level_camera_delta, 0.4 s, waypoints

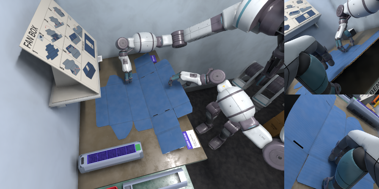R -124 823 813, 0 100 0, 14 0 -99, 50, tips 22 23 153, 30 93 155, 6 93 154. L 204 742 651, -49 86 12, 84 50 -18, 51, tips 22 -22 153, 30 -94 155, 6 -94 154. Base. Camera 846, -2 79 61, 100 3 0

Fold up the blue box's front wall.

R517462489501501500516t498490500i500511500m500509501 L499501500500500500499t500500501i500501500 B500500500
